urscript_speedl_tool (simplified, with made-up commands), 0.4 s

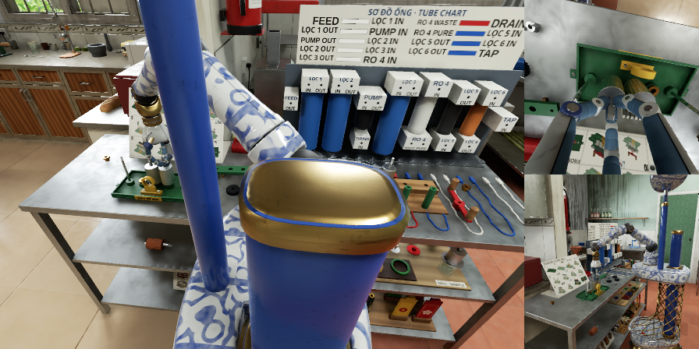R -348 528 789, 1 100 -1, -90 2 44, 6, tips 0 -12 146, 10 5 147, -8 5 146. Base. Camera 649, 0 59 80, 100 0 0

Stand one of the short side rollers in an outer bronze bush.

speedl(in_tool([0.000, 0.002, 0.009, 0.00, 0.00, 0.00]), a=5)
rq_move(255)
set_thumb([-0.003, -0.050, 0.030])
set_index([0.058, 0.044, 0.050])
set_middle([-0.055, 0.037, 0.047])
set_base([0.000, 0.000, 0.000])
